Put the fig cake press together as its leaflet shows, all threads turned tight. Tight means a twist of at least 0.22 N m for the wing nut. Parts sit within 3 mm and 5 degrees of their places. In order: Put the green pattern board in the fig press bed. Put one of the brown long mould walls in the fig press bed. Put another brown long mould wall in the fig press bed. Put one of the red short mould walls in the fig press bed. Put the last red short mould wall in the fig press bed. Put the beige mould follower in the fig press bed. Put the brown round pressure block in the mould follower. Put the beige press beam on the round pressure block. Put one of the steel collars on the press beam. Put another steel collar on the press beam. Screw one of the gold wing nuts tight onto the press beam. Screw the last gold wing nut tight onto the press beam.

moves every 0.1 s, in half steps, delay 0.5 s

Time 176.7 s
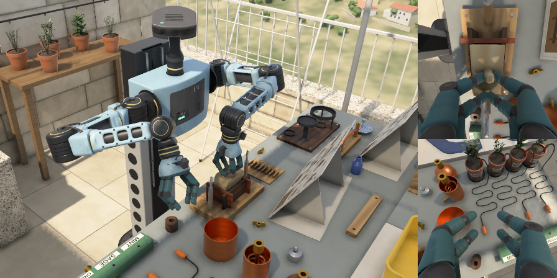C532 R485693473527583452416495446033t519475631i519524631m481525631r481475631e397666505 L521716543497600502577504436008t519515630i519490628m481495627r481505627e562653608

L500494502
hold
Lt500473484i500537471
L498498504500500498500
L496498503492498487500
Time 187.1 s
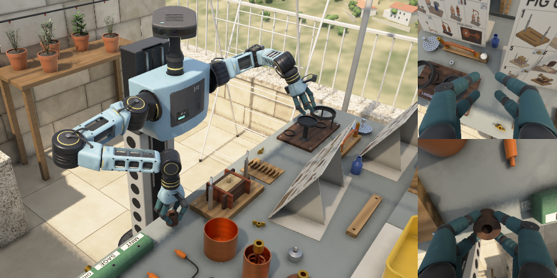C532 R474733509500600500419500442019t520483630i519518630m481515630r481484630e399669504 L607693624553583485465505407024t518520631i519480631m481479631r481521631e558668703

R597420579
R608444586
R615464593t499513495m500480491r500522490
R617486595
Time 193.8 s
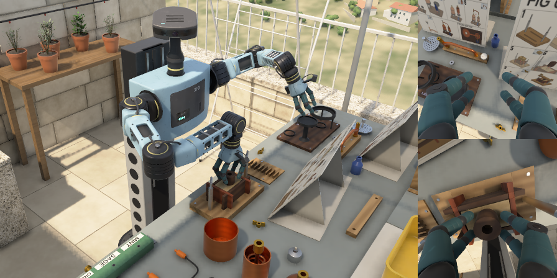C532 R523724548500600500419500441042t518471631i519530631m481530631r481470631e466673497 L607692624553583484465504406048t518532631i519468631m481468631r481532631e558668703

R425438372477502461500 L487432361434428530500
R422452363477504473500 L487434359435428534500e535446396
R425460360475504487500 L489438360437430536500e528450393
R425464360474506495500 L491444362443436535500e520456392
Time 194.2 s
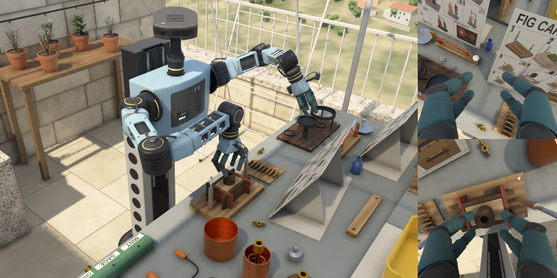C532 R520707541512599495420507441042t518471631i519529631m481529631r481471631e456666494 L606684607550584477489480403048t518532631i519468631m481468631r481532631e568660691

R425468360469506502500 L493460378452448530500e512468405
R425470358465508506500 L492482402465462522500
R425474360465510508500 L494498437476476513500
R425480360469508506500
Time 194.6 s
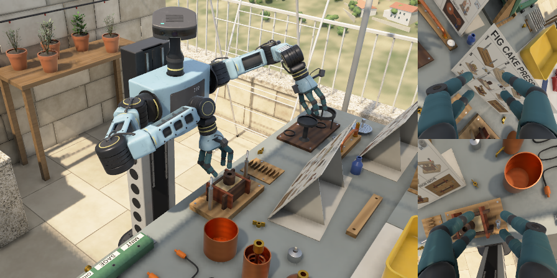C532 R509698520531594483421515441042t518471631i519529631m481529631r481471631e426666493 L605674585546583468530451418048t518532631i519468631m481468631r481532631e575651673

R433492377475506505500
R446506402482504502500 L500500502498500500500
R464512437488502499500
R482510467
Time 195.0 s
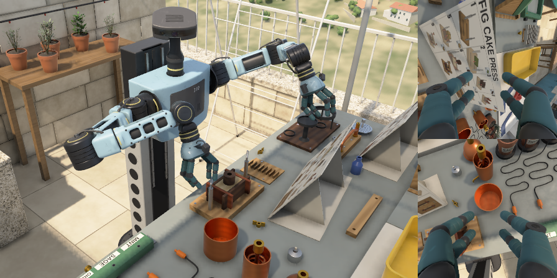C532 R497693495530589466419505442042t518471631i519529631m481529631r481471631e408666499 L603668564543581460561441447048t518532631i519468631m481468631r481532631e576646659

hold
R498502498
hold
hold
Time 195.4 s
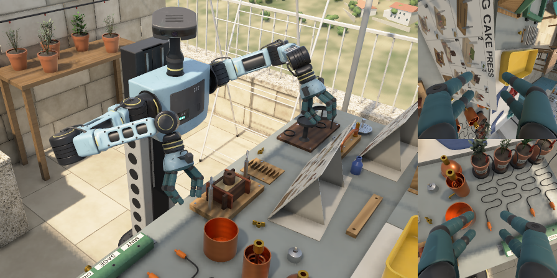C532 R486692475527584453417496445042t518471631i519529631m481529631r481471631e397667505 L603669562543580458563440451048t518532631i519468631m481468631r481532631e576646658

L500498502
R500498504
hold
R501496506
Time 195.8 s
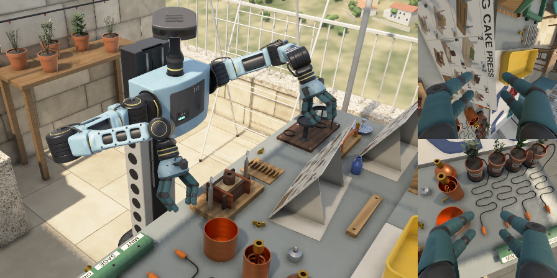C532 R485693472527583452417495445042t518471631i519529631m481529631r481471631e396667506 L603669562543580458563440451048t518532631i519468631m481468631r481532631e576646658

hold
hold
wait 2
R498494502 L500494504
R498480502e502484498 L500480504e500482498
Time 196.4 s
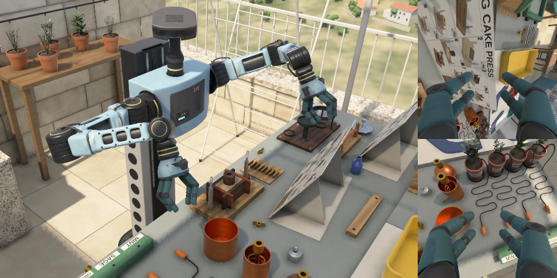C532 R485693472527583452417495445042t518471631i519529631m481529631r481471631e396667506 L603669562543580458563440451048t518532631i519468631m481468631r481532631e576646658

R498462502e504466497 L498462502e500464498
R500444502e504450497 L498444502e500448496
R500436502e506444497 L498436502e499442496
R500440502e504446497 L500440504e500446498
R500444502e504448497 L500446504e500448498
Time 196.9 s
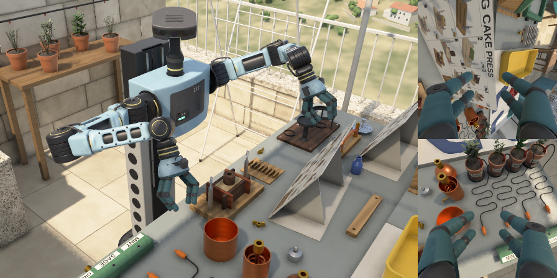C532 R485692472527583452417495445042t518471631i519529631m481529631r481471631e396667506 L603668562543580458563440451048t518532631i519468631m481468631r481532631e576646658

R500450502e502448498 L500452502e500450500
R500462502e500452500 L500464502e502456500
hold
hold
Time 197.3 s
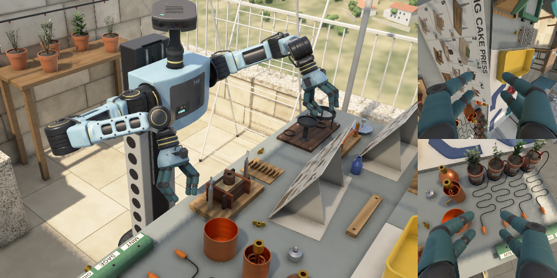C532 R485682472527583452417495445042t518471631i519529631m481529631r481471631e397658505 L603657562543580458563440451048t518532631i519468631m481468631r481532631e576636658

hold
L500496502
hold
hold
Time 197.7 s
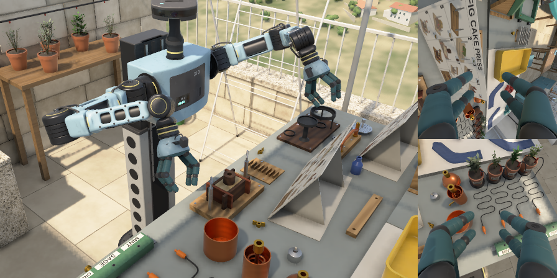C532 R485675472527583452417495445042t518471631i519529631m481529631r481471631e397650505 L603651562543580458563440451048t518532631i519468631m481468631r481532631e576629658

L498498504 B501500500
B507501500
B517504500
B529506499
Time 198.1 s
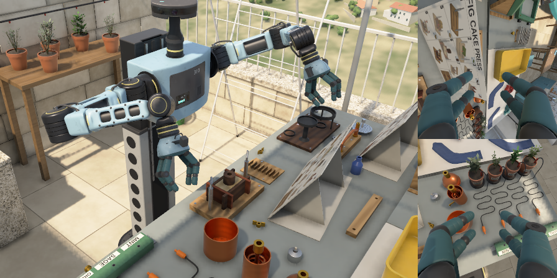C532 R485675472527583452417495445042t518471631i519529631m481529631r481471631e397650505 L603651562543580458563440451048t518532631i519468631m481468631r481532631e576629658

B538507499
B546509500
R502500500 B551510500
B554511499
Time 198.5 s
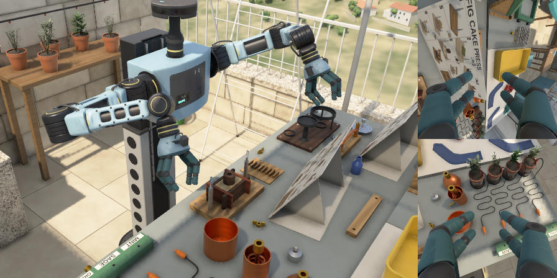C532 R488674470528583452417496445042t518471631i519529631m481529631r481471631e400650504 L606650560543580458563440451048t518532631i519468631m481468631r481532631e579629656

B554511499
B552510499
B548509499
B542508499
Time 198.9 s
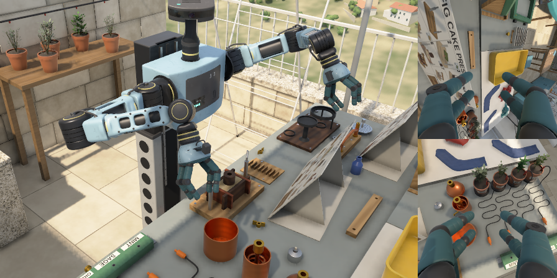C532 R507675460527583452417495445042t518471631i519529631m481529631r481471631e417650495 L626651549543580458563440450048t518532631i519468631m481468631r481532631e597629647

B534507500
B525505500
B514503500
hold
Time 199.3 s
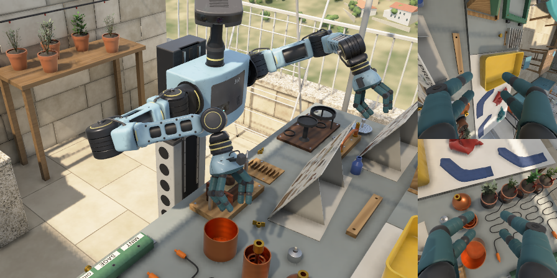C532 R525675450527583452416495445042t518471631i519529631m481529631r481471631e436650485 L644651540543580458563441450048t518532631i519468631m481468631r481532631e617629636

hold
hold
hold
hold
